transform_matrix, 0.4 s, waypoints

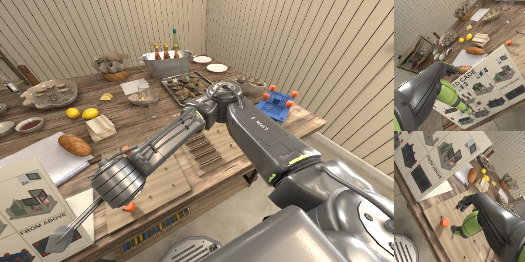R 330 108 122, 2 -1 -100, 83 55 1, 47, tips 15 16 125, 24 78 126, 7 78 126, -10 41 66, -21 40 59. L 353 414 324, 1 -1 -100, -100 0 -1, 96, tips 15 12 123, 21 -106 124, 4 -106 125, -13 -107 122, -28 -104 102. Base. Camera 94 -31 545, 64 -30 -71, -42 -91 0
right matrix: -0.553 0.833 0.022 0.330 0.833 0.553 -0.007 0.108 -0.018 0.014 -1.000 0.122; gripper: 0.047; thumb: 0.015 0.016 0.125; index: 0.024 0.078 0.126; middle: 0.007 0.078 0.126; ring: -0.010 0.041 0.066; little: -0.021 0.040 0.059
left matrix: -0.002 -1.000 0.006 0.353 -1.000 0.002 -0.007 0.414 0.007 -0.006 -1.000 0.324; gripper: 0.096; thumb: 0.015 0.012 0.123; index: 0.021 -0.106 0.124; middle: 0.004 -0.106 0.125; ring: -0.013 -0.107 0.122; little: -0.028 -0.104 0.102
base: 0.000 0.000 0.000

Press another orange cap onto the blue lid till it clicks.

right matrix: -0.555 0.831 0.022 0.330 0.832 0.555 -0.007 0.109 -0.018 0.014 -1.000 0.086; index: 0.024 0.077 0.126
left matrix: -0.002 -1.000 0.006 0.354 -1.000 0.002 -0.006 0.414 0.005 -0.006 -1.000 0.323
